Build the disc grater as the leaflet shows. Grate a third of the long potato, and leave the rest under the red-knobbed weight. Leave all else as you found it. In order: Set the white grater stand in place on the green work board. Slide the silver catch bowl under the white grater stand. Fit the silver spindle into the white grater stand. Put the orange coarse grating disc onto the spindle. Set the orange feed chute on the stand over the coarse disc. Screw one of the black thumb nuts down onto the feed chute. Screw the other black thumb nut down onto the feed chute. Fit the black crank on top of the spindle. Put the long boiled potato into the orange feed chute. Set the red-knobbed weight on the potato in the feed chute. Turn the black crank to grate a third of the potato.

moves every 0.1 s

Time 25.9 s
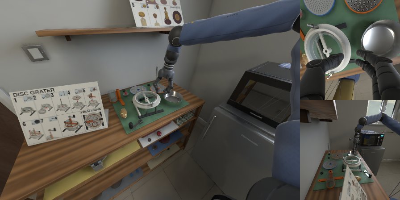C537 R522603407482598504598518506033t500471677i515527678m485527678e623494345

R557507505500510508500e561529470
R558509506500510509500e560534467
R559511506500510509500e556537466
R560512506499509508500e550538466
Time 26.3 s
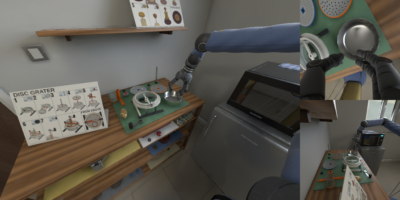C537 R548608410469595507595531491033t500471677i515527678m485527678e649508330

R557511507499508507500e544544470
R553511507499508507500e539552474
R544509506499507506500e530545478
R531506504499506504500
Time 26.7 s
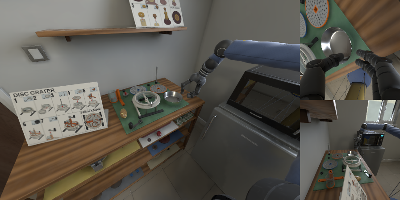C537 R569613413460591509589541480033t500471677i515527678m485527678e666528317

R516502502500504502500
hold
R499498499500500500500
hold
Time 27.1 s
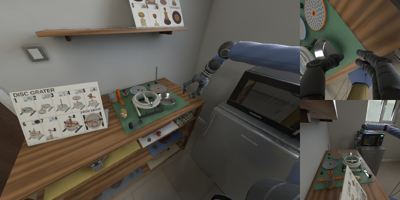C537 R572614414459591510588542478033t500471677i515527678m485527678e669531315

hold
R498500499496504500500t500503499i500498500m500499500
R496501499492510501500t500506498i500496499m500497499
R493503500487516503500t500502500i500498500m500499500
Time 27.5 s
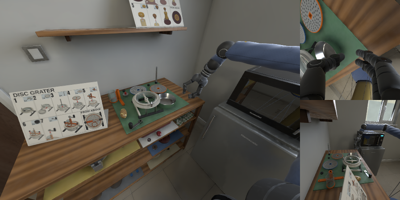C537 R570614414459591507584541465028t500475676i515525678m485526678e668531317

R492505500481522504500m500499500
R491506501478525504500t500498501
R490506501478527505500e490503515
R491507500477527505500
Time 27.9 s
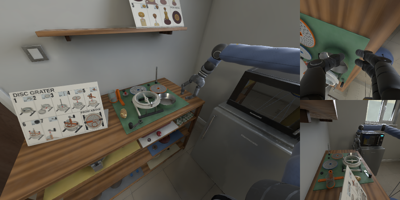C537 R567618414452588494560527424029t500473677i515525678m485526678e664531323

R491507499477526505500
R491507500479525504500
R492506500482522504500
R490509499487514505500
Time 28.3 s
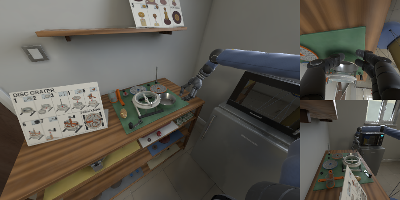C537 R563622414443581486528503404029t500473677i515525678m485526678e662536327

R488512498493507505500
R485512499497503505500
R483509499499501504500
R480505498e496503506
